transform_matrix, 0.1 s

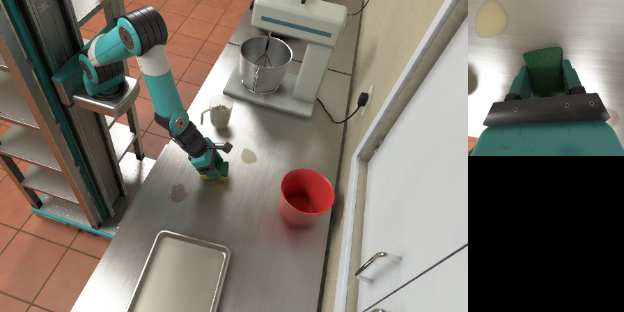R 664 -211 31, 54 13 -83, 23 -97 0, 53. Camera 840 -850 942, -12 61 -78, 95 30 9
matrix: 0.812 0.231 0.536 0.664 0.192 -0.973 0.129 -0.211 0.551 -0.002 -0.835 0.031; gripper: 0.053

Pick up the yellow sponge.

matrix: 0.813 0.231 0.535 0.665 0.192 -0.973 0.128 -0.210 0.550 -0.002 -0.835 0.034; gripper: 0.051
